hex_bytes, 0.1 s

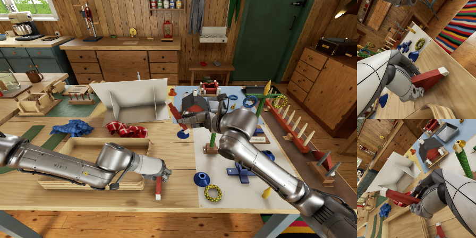R 13 386 488, -95 27 16, 27 45 85, 13, tips 16 35 134, 27 64 136, 7 64 135, -11 47 60. L -80 603 375, 14 96 26, -99 14 1, 27, tips 15 -29 134, 25 -72 135, 7 -72 136, -11 -43 71. Base. Head 0 38. Camera 646, 0 62 79, 100 0 0

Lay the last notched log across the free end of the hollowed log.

800800800800800800FED800800800800800800800800800800800800800800800800800800C348067E580680081B80680082C802800800800800800800800800
